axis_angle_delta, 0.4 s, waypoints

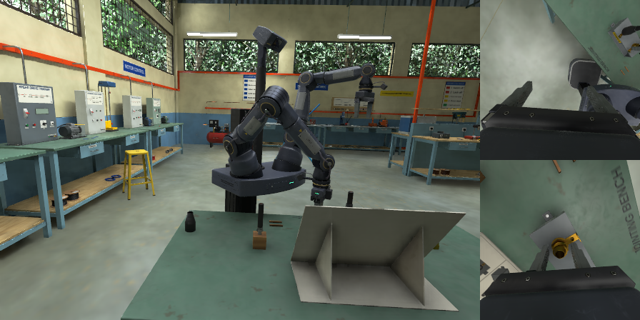R 431 -53 99, -1 0 -100, -40 91 0, 44. L 313 422 500, 0 0 -100, 0 -100 0, 110. Base. Camera 1034 -913 515, -79 59 -19, 59 80 3

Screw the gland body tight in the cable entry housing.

right position: 0.0 0.1 0.0; rotation: 0.12 -0.99 0.00 0.4; gripper: 0.4
left position: 0.0 0.0 0.0
base: 0.0 0.0 0.0
